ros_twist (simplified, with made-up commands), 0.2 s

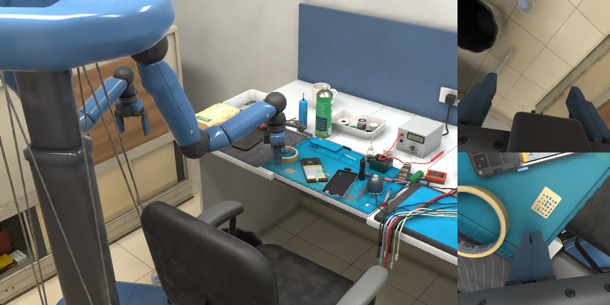R 371 -540 785, 1 -3 -100, -98 -21 0, 3. L 458 20 831, 2 -3 -100, 13 99 -3, 94. Base. Camera -1325 -737 1774, 85 19 -49, 19 -98 -4

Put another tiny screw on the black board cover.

right_twist: {linear: {x: 0.007, y: -0.021, z: 0.026}, angular: {x: 0.07, y: -0.28, z: -1.07}}
right_gripper: {position: 0.006}
left_twist: {linear: {x: 0.000, y: 0.000, z: 0.000}, angular: {x: 0.00, y: 0.00, z: 0.00}}
left_gripper: {position: 0.094}
cmd_vel: {linear: {x: 0.000, y: 0.000}, angular: {z: 0.00}}
